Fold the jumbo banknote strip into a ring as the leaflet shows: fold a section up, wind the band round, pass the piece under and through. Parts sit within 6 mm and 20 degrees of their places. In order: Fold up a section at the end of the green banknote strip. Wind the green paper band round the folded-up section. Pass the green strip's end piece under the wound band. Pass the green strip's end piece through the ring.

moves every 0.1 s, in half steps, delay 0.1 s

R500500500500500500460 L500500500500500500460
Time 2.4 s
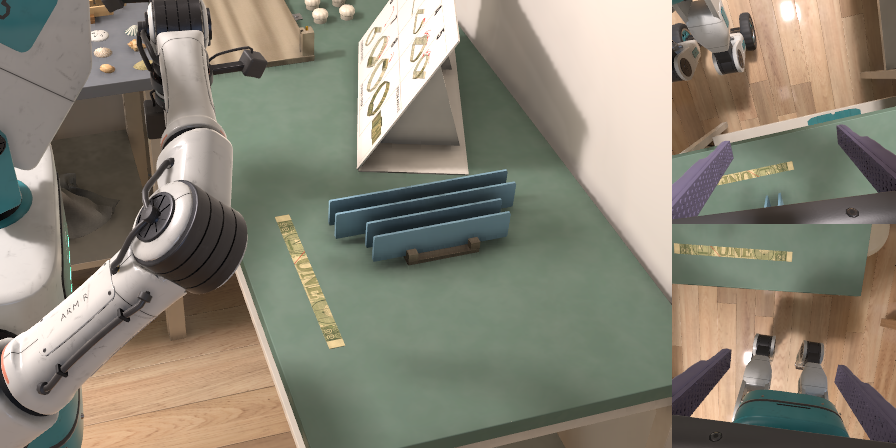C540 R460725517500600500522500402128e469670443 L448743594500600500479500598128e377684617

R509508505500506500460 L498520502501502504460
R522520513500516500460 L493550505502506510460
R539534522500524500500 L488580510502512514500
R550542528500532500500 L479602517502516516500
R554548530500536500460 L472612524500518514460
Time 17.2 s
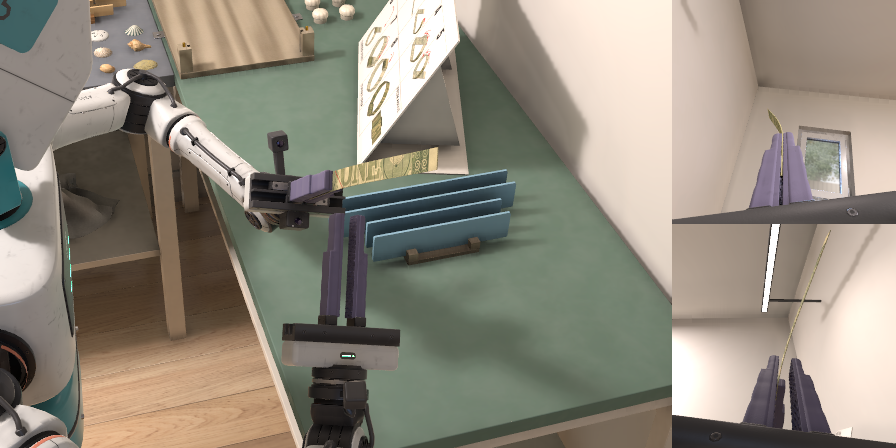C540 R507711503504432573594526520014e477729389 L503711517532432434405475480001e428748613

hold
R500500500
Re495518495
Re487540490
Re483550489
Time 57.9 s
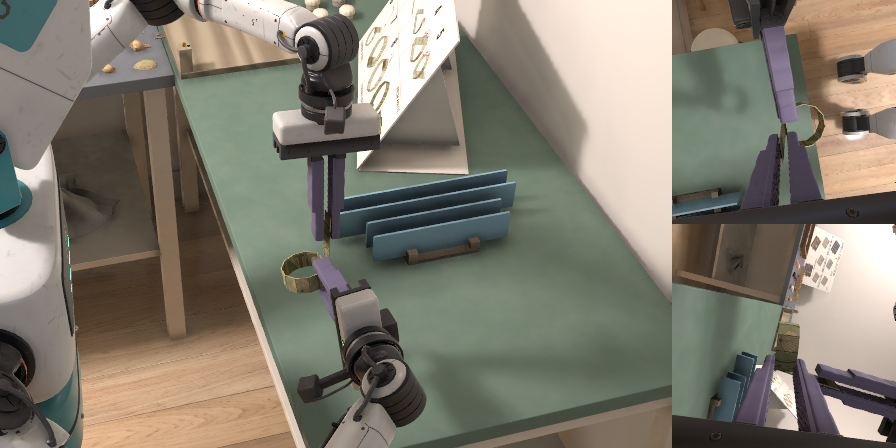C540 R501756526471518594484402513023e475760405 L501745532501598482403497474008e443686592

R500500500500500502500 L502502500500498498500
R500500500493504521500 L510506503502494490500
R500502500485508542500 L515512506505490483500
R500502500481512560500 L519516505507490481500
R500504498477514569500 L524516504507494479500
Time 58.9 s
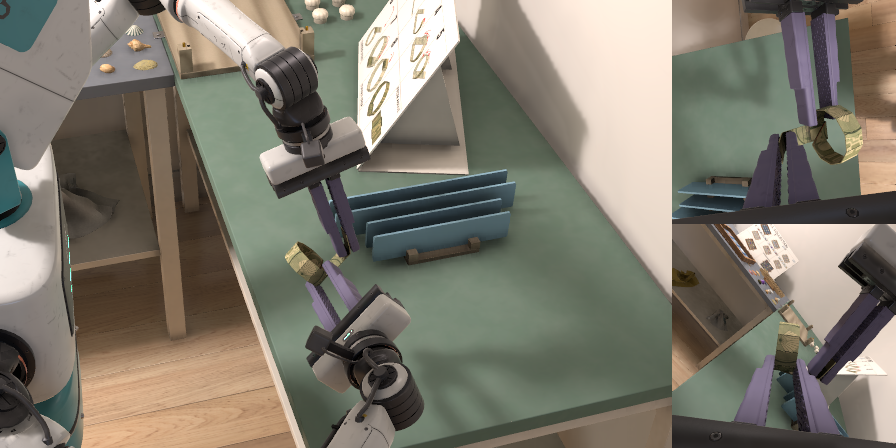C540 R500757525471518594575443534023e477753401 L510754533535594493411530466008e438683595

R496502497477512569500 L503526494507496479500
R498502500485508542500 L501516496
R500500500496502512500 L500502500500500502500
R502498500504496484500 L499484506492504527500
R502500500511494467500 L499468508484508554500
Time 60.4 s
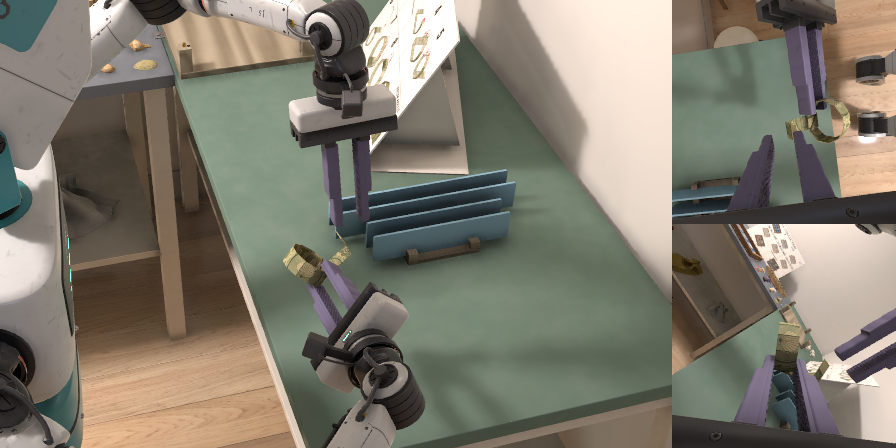C540 R501757525470519594541414530023e477756402 L511741536507598482405501470025e445686589

R500496502525484427500 L512528498499500504500
R500498500519488440500 L488534488
R500498500511494465500 L472534486
R498500500504498488500 L468530485e487496516
L470518487
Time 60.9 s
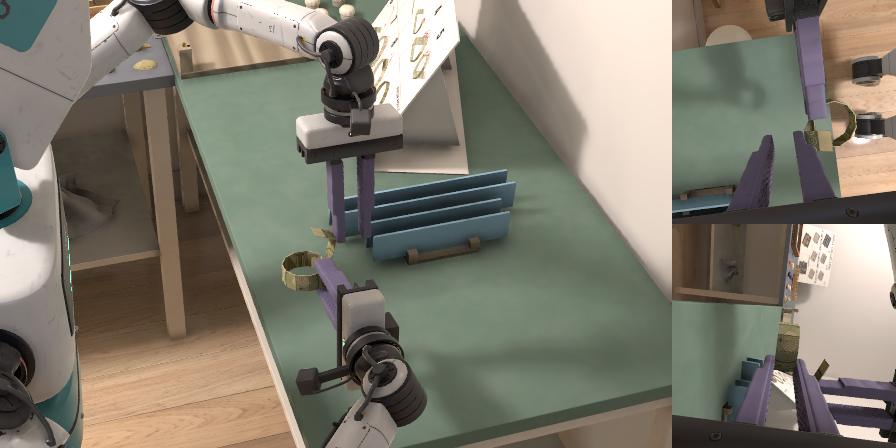C540 R501756525470518594497402518023e476759404 L508749534505598482405500470025e445688591

R500500500 L471506490
L479510491
L491516493
L496514497
hold
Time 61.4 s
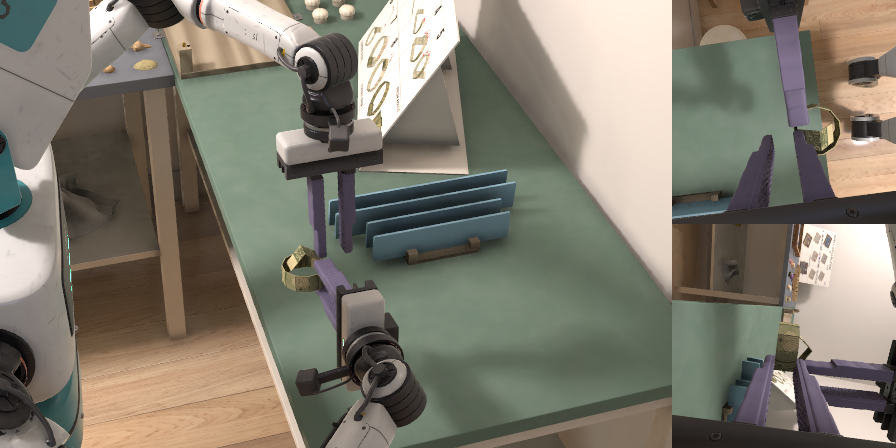C540 R501756525470518594497402518023e476759404 L504752532505598482405500470025e443688593

L500500500
hold
hold
hold
L490500497
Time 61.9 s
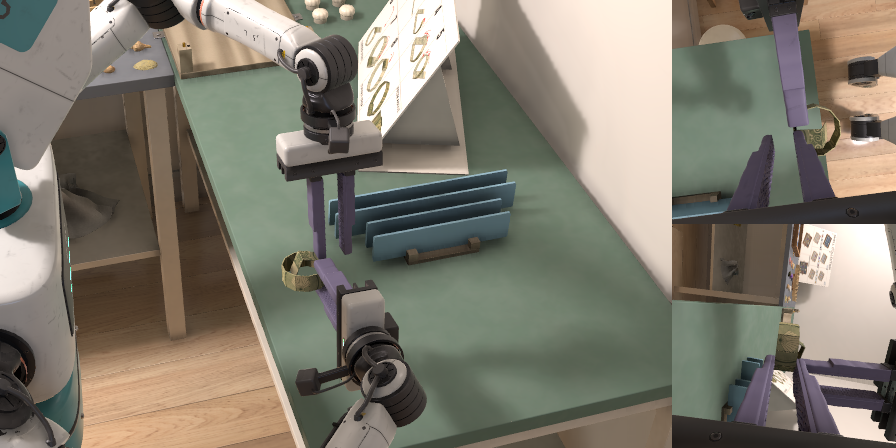C540 R501756525470518594497402518023e476759404 L504752532505598482405499470025e443688593

L483500495
L484502496
L492506497
L496512497
L496518497
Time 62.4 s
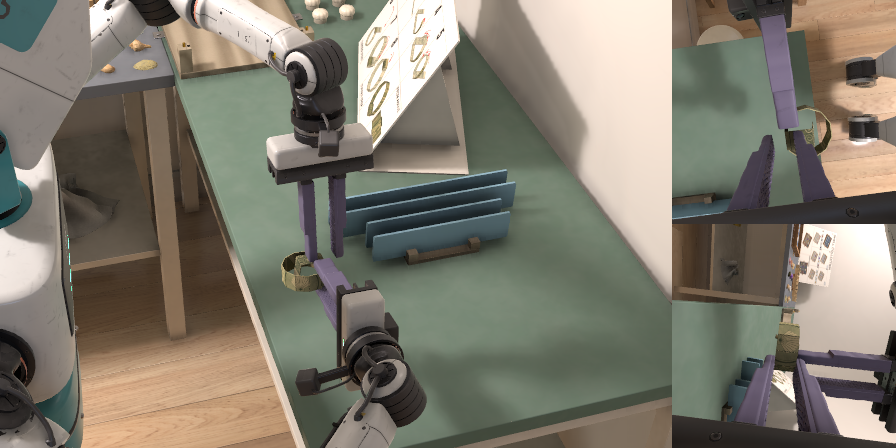C540 R501756525470518594497402518023e476759404 L501754531505598482405500470025e442688594

L497522495
L497524493
L497516495
L498506498
hold
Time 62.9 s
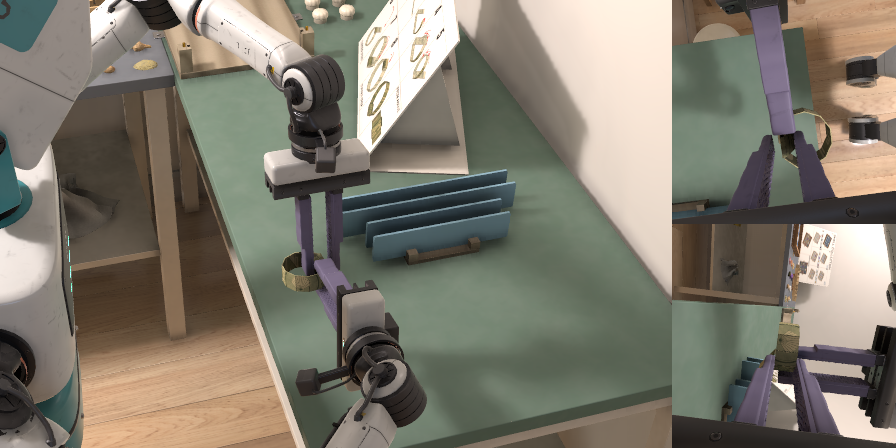C540 R501756525470518594497402518023e476759404 L500758530505598482405500470025e443689594

hold
hold
L500500500500500500476
hold
hold
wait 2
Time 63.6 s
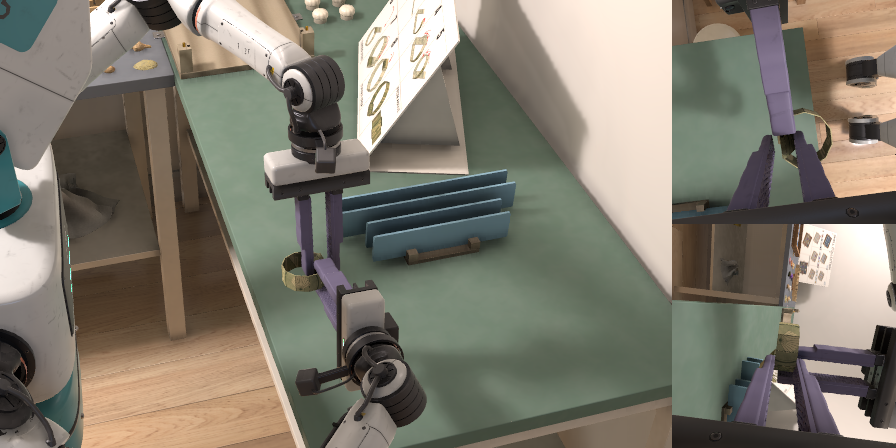C540 R501756525470518594497402518023e476759404 L500758530505598482405500470007e443689594

hold
hold
hold
L500500500500500500534
hold
hold
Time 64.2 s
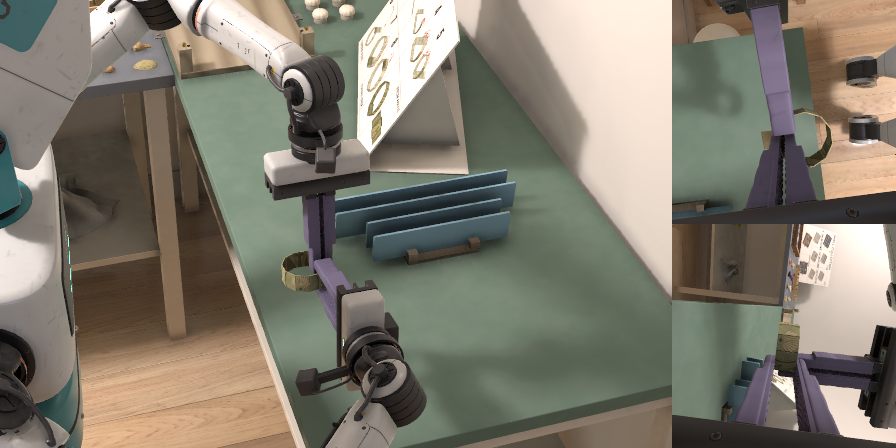C540 R501756525470518594497402518023e476759404 L500758530505598482405500470015e443689594

hold
hold
hold
L500484502
L499460508
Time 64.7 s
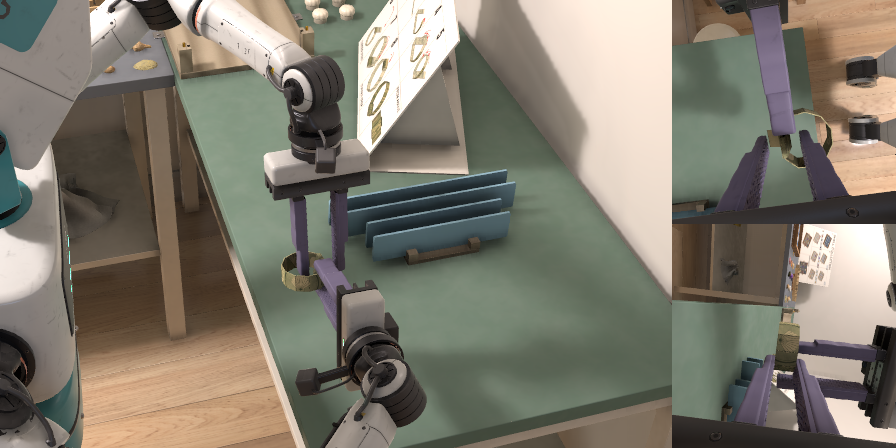C540 R501756525470518594497402518023e476759404 L500757530505598482405499470039e443689594

R500498500507496479500 L498448510
R500496500517488444500 L498454510
R498496502524484419500 L499462508e493482493
R498496502531482406500 L499468506
R496496499533480400500 L496478501
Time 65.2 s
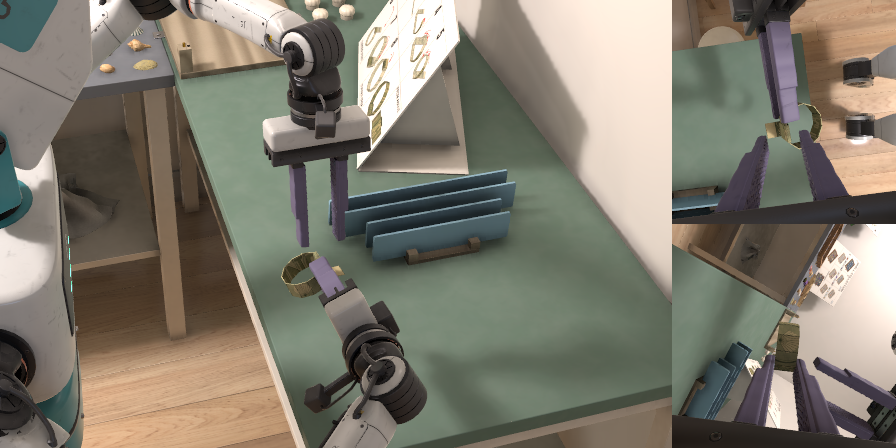C540 R500755526470519594443418499023e475763406 L500745532505598482405500470039e440685594

R496496499531480400500 L494486501
R494498499531480400500 L496492501
R494498499534478398500 L500496500
R494500499534478398500 L502496500
R496500499532480398500 L502496500
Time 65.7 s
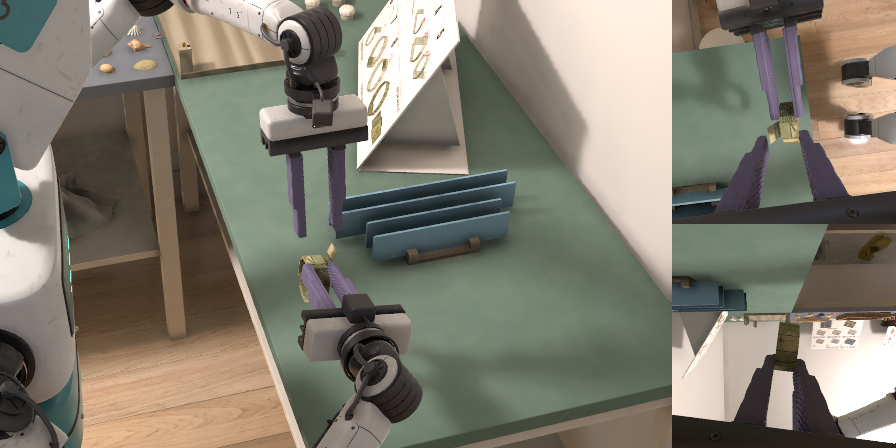C540 R499755525470519594405505469023e472769410 L499743532505598482405500470039e439684594

R496502497532480398500
R494502497532480398500
R496504499531480400500 L498504500
R496504499531480404500 L496510497
R498504500530482411500 L498516498
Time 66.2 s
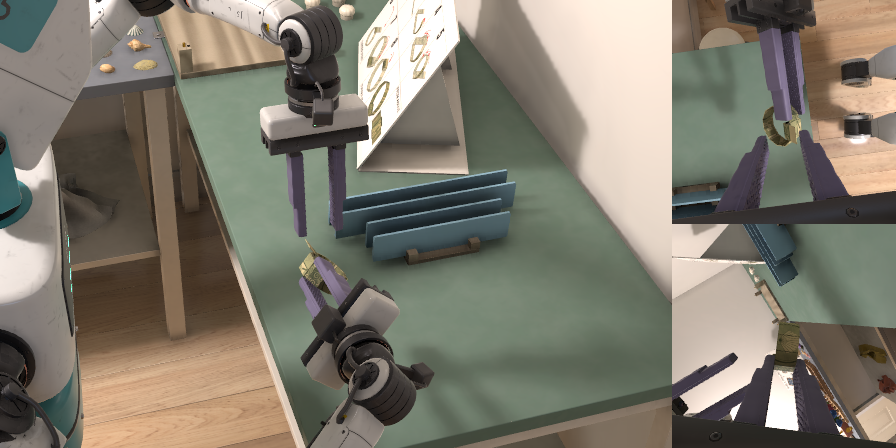C540 R498755525471519594459586470023e469774413 L499743532505598482405500470039e439684594

R500504498527484417500 L499520496
R500504500519488438500 L499516496
R500502500508494473500
R500500500501498494500 L498500500
hold
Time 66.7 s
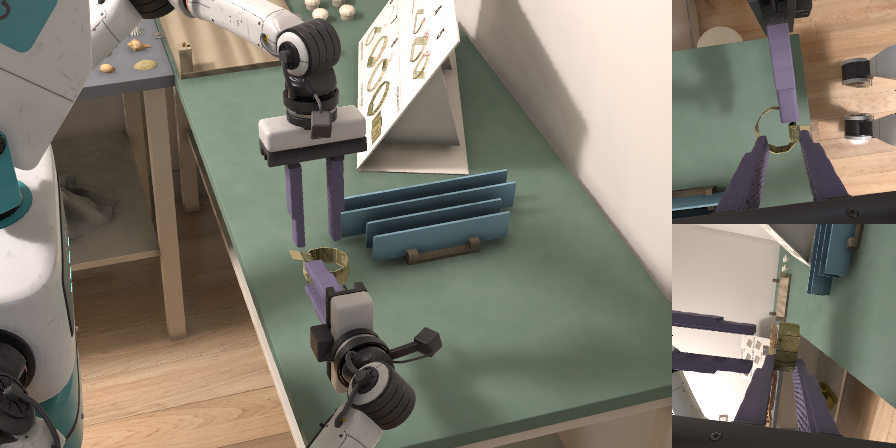C540 R498756525471519594503598482023e468776415 L498746531505598482405500470039e440685594

hold
L499512496502502500500
L495524493502504500500
L493526493
L493522495
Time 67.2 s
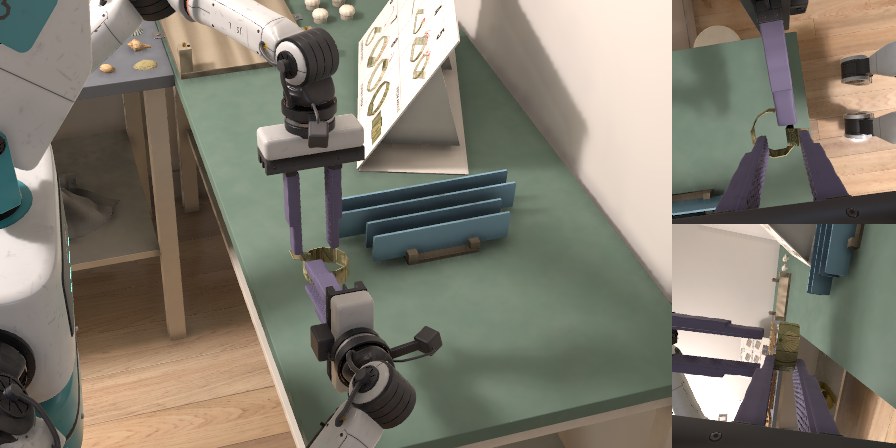C540 R498756525471519594503598482023e468776415 L497750530505598483404500472039e441686594

L495522495
L501522496
L505520497
L506520499
R500500500 L506520499
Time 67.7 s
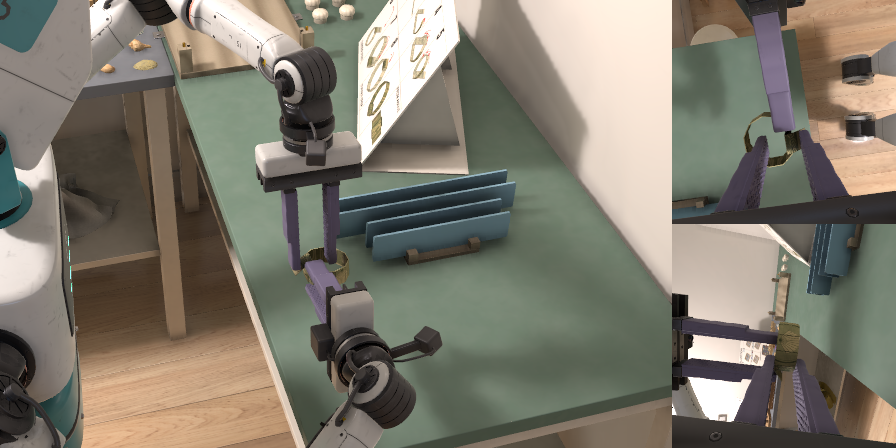C540 R498756525471519594503598481023e468776415 L498756529505598483404500472039e442688595

L506514499
L504492503e496492497
R500500500499502504500 L499472506
R498498500491506533500 L493462505
R500498500480512564500 L491464503
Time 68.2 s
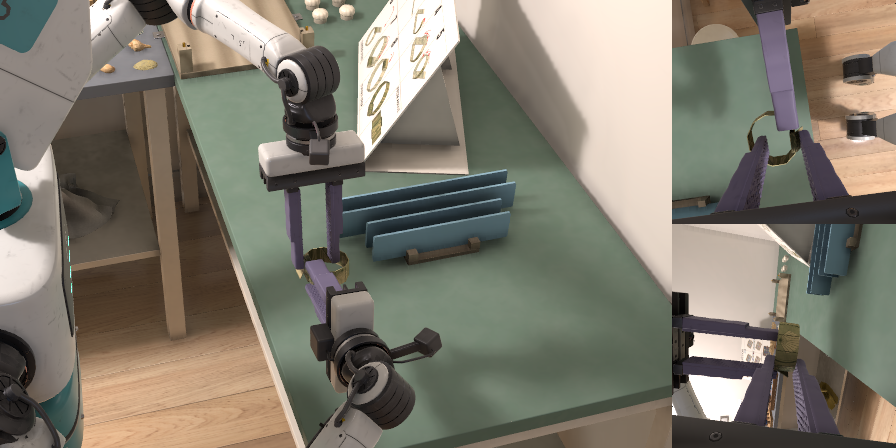C540 R498756525471518594492597479023e468776414 L498753530505598483404500472039e441687595

R502496500475516585500 L493472503
R502494502472518593500 L497482504
R504496503476516581500 L502490502
R502498500482512564500 L502494500
R502498500485512556500
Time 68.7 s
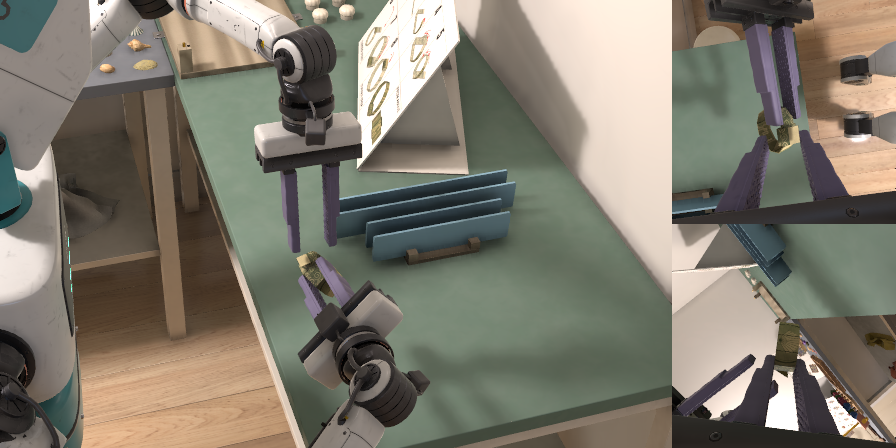C540 R498755525471517594426558467023e470772411 L497748531505598483404500472039e440685595

R502498500483512558500 L502500500
R504498501479514572500 L502508500
R506500501476514579500 L502518498
R502500500484510554500 L503528494
L503532494
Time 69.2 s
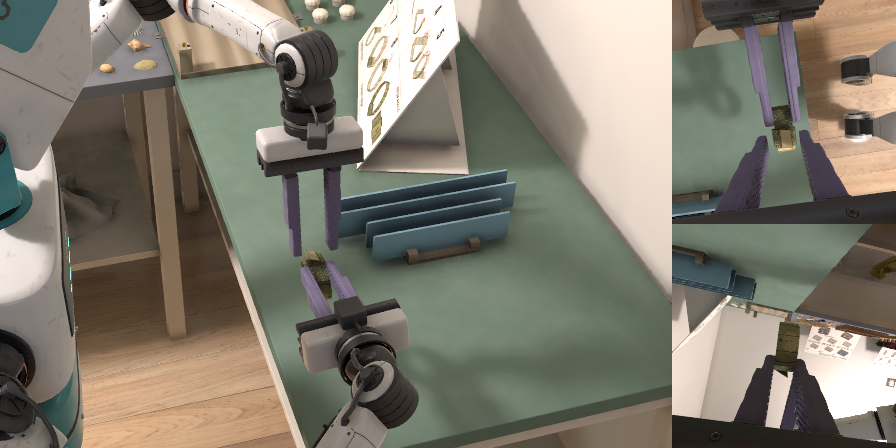C540 R499754525472517594404500472023e471769409 L498751530505598483404500472039e441687594

L501530496
L501522496
L500512498
hold
hold
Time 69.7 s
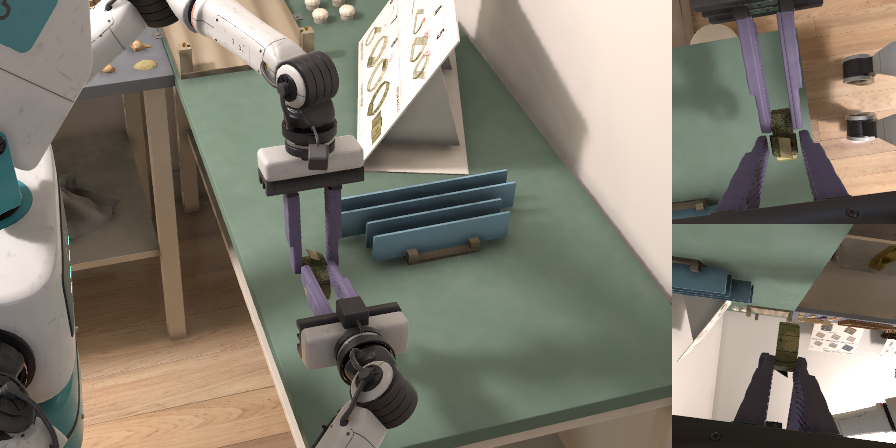C540 R499754525472517595404499472023e471769408 L498756529505598483404500472039e442688595

hold
L500500500500502500487
hold
hold
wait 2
L502500500500498500495
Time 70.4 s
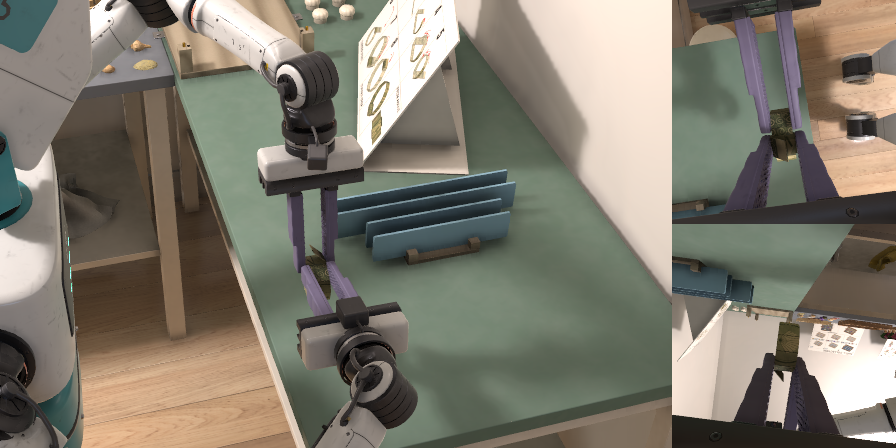C540 R499755525472517595404499472023e471769409 L498756529504598483404500473028e442689595

hold
R500500502500500502500
hold
R500500500500500500500 L500500500
hold
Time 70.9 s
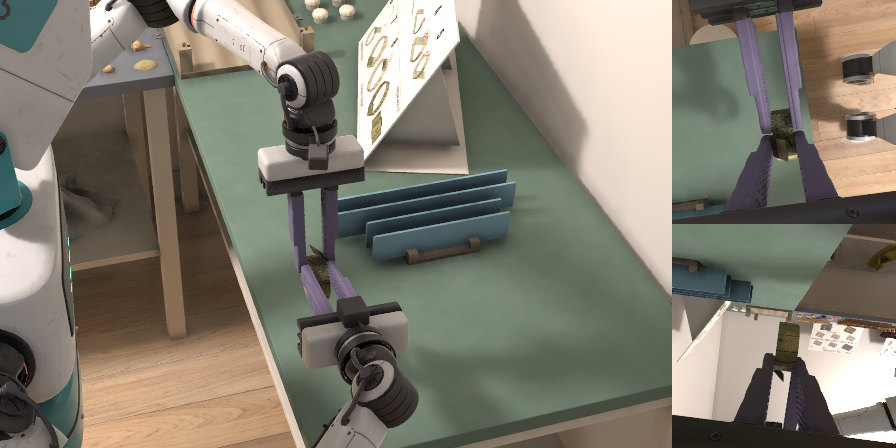C540 R499755525472517594404498472023e471769409 L498756529504598483404499472028e442689595

L500500500500500498510
hold
hold
hold
hold
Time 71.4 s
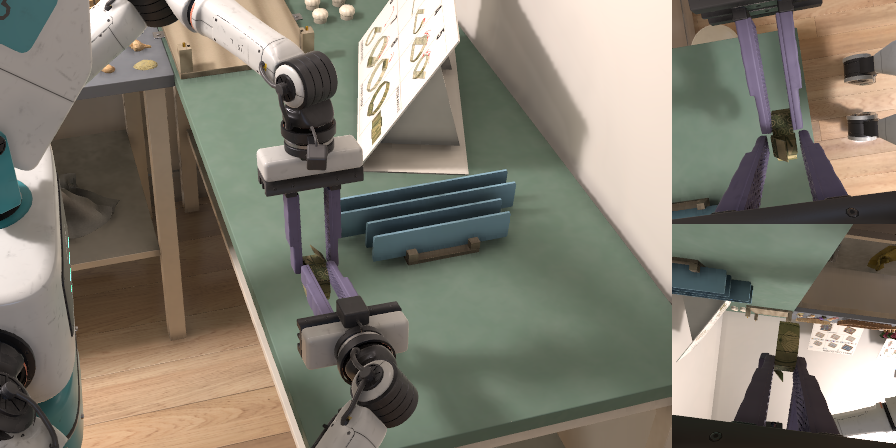C540 R499754525472517594404498472023e471769409 L498756529505598483404500472038e442688595

hold
L500494500
L500486502
L499478504
L499470506e492484499
R498500500507496479500 L497470506e492484497
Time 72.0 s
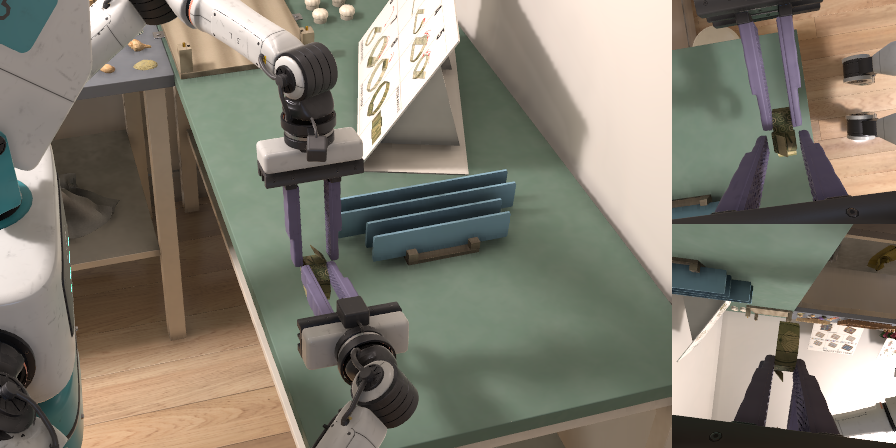C540 R499754525472517594404498472023e471769409 L498752530505598483404500472038e441686595

R496502499517488440500 L495474503e492488497
R496502499522486422500 L498484502
R498500500520486432500
R498502500517488442500 L498500500
R498502498517490444500 L498502500
